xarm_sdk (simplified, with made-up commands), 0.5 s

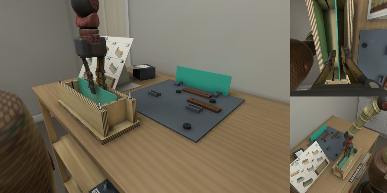R 416 146 111, 0 0 -100, 100 4 0, 20. Base. Camera 179 -410 325, 59 70 -40, 76 -65 -1
arm.set_servo_cartesian([416.3, 146.1, 110.6, 179.9, -0.1, 92.5])
arm.set_gripper_position(128)
base.move(0.0, 0.0, 0.0)

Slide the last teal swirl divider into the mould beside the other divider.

arm.set_servo_cartesian([417.1, 145.0, 139.7, 179.8, -0.1, 92.5])
arm.set_gripper_position(142)
base.move(0.2, 0.0, 0.0)
